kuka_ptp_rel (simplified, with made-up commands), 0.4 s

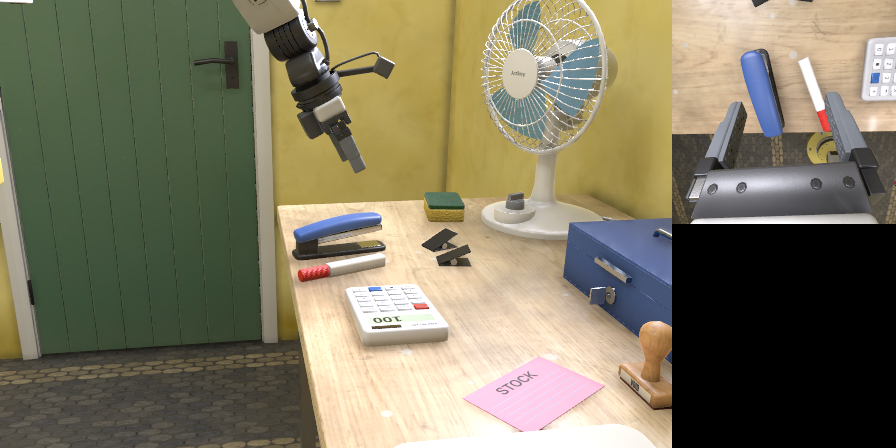R joints -35 43 97 -38 21 -116, 588 278 160, 44 3 -90, 7 -100 0, 68. Camera 437 -625 352, 14 94 -30, 99 -14 0

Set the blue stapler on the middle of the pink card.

PTP_REL {A1 -1.76, A2 8.39, A3 -9.07, A4 6.26, A5 -0.17, A6 -9.86}
